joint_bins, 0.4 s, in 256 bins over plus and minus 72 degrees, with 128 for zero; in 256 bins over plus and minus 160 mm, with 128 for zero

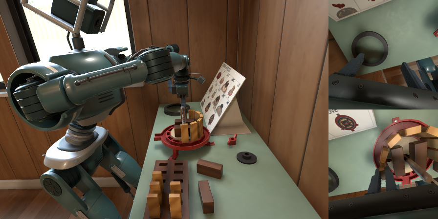R joints 100 -19 -99 74 -77 81 -98, 344 192 145, 0 1 -100, 17 -99 -1, 11. L joints 116 110 -103 128 -90 103 -2, 258 450 169, 1 -1 -100, -35 -94 1, 91. Torso joints 331. Base. Camera 487 -607 480, -26 89 -38, 97 24 -10

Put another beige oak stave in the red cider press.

126 128 127 128 126 127 128 0 128 128 128 128 128 128 128 212 128 128 128 128
